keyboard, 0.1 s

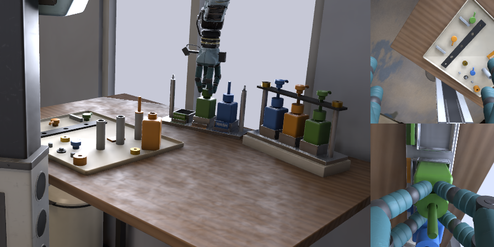R 89 350 1623, 0 100 0, 39 0 92, 1, tips 19 -8 129, 19 9 130, -19 13 131, -19 -13 131. L -471 25 1594, 0 100 0, 100 0 -9, 112, tips 19 66 131, 19 -66 131, -19 -66 131, -19 66 131. Base. Camera 478, 2 28 96, 100 -6 0

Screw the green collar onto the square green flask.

R> e12 x1
